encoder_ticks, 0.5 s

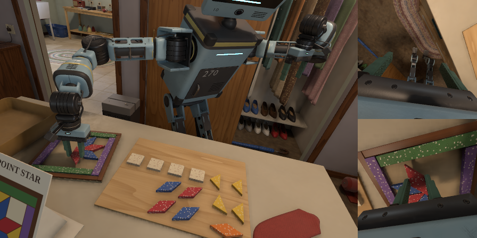R joints 121 112 -113 86 -92 72 6, 216 -728 827, 1 -2 -100, -52 -85 1, 35. L joints 122 36 -66 114 107 -113 83, 406 149 1112, 0 0 -100, 0 -100 0, 110. Torso joints 417. Base. Camera 859 -741 1362, -69 49 -53, 52 85 11
3428,3322,766,3025,1004,2865,2118,35,3431,2453,1302,3348,3264,765,2995,110,417,0,0,2048

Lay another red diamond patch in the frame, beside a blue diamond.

3424,3305,730,3006,1024,2832,2116,34,3431,2453,1302,3348,3264,765,2995,110,417,0,0,2048
